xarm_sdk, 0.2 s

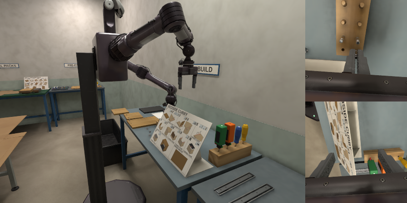R 445 -292 412, 0 0 -100, 100 0 0, 90. L 479 -51 72, 0 0 -100, 100 1 0, 4. Base. Camera -139 -1062 556, 40 88 -24, 91 -42 0
right.set_servo_cartesian([445.0, -292.2, 412.1, 179.9, 0.1, 89.9])
right.set_gripper_position(695)
left.set_servo_cartesian([479.4, -50.5, 71.7, 180.0, -0.2, 90.3])
left.set_gripper_position(34)
base.move(0.0, 0.0, 0.0)

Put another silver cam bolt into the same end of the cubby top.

right.set_servo_cartesian([445.0, -292.3, 412.1, 179.9, 0.2, 89.8])
left.set_servo_cartesian([477.7, -49.0, 92.2, 179.9, -0.2, 90.3])
left.set_gripper_position(3)
base.move(0.0, -0.1, 0.0)
